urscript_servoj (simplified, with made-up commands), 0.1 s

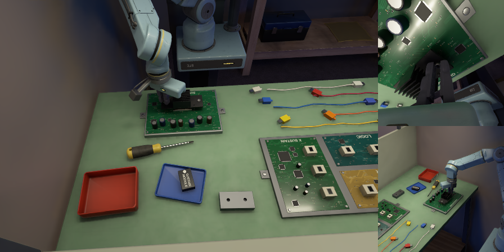R joints 57 47 62 102 -68 72 -144, 544 -152 53, 0 0 -100, -55 -84 0, 9. Torso joints 464. Camera 1055 -80 570, -61 1 -79, 5 100 -3
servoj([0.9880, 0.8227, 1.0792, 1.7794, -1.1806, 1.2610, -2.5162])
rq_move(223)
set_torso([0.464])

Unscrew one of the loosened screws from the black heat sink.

servoj([0.9875, 0.8204, 1.0786, 1.7788, -1.1790, 1.2621, -2.5250])
rq_move(255)
